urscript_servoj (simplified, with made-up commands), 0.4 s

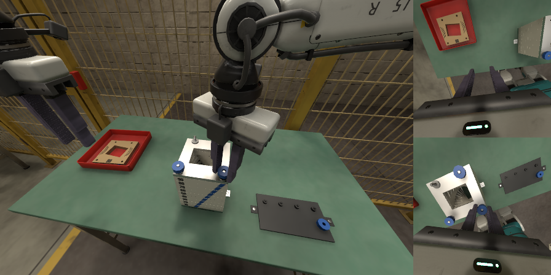R joints 127 20 -101 109 -56 83 -59, 343 -35 207, 0 0 -100, -62 -79 0, 28. L joints 129 61 -101 106 -65 107 -141, 388 306 262, 0 0 -100, -14 -99 0, 46. Torso joints 345. Base. Head 1 41. Camera 154 1 473, 76 1 -65, 2 -100 0
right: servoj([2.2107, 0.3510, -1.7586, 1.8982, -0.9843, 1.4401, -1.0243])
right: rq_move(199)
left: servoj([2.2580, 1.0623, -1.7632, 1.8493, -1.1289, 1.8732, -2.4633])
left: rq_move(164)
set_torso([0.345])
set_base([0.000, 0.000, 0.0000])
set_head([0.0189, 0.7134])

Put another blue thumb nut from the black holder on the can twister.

right: servoj([2.3707, 0.3091, -1.9344, 1.8964, -0.8518, 1.3061, -0.1698])
right: rq_move(226)
left: servoj([2.2582, 1.0609, -1.7630, 1.8467, -1.1288, 1.8737, -2.4647])
set_base([0.000, 0.000, 0.0002])
